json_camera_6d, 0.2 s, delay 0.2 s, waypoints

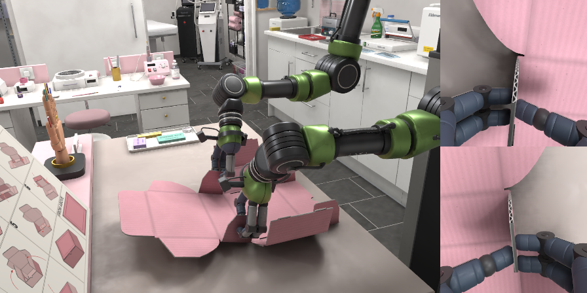R 3 88 1014, -18 93 32, -28 -36 89, 0, tips 0 -6 128, 12 8 131, -12 9 129. L 49 184 820, -21 93 31, -28 -36 89, 0, tips 0 7 128, 12 -8 130, -12 -8 129. Base. Camera 527, -5 -92 -39
{"right": {"position": [0.003, 0.088, 1.014], "rotation": [-0.944, -0.069, -0.324, -0.279, -0.359, 0.890], "gripper": 0.000, "thumb": [0.000, -0.006, 0.128], "index": [0.012, 0.008, 0.131], "middle": [-0.012, 0.009, 0.129]}, "left": {"position": [0.049, 0.184, 0.820], "rotation": [-0.936, -0.103, -0.336, -0.279, -0.364, 0.889], "gripper": 0.000, "thumb": [0.000, 0.007, 0.128], "index": [0.012, -0.008, 0.130], "middle": [-0.012, -0.008, 0.129]}, "base": [0.000, 0.000, 0.000]}

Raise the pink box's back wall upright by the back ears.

{"right": {"position": [0.020, 0.091, 1.021], "rotation": [-0.848, -0.343, -0.405, -0.280, -0.360, 0.890], "gripper": 0.000, "thumb": [0.000, 0.004, 0.121], "index": [0.012, -0.002, 0.125], "middle": [-0.012, 0.001, 0.125]}, "left": {"position": [0.063, 0.180, 0.824], "rotation": [-0.916, -0.179, -0.359, -0.279, -0.359, 0.890], "gripper": 0.000, "thumb": [0.000, -0.003, 0.121], "index": [0.012, 0.001, 0.124], "middle": [-0.012, 0.000, 0.126]}, "base": [0.000, 0.000, 0.000]}
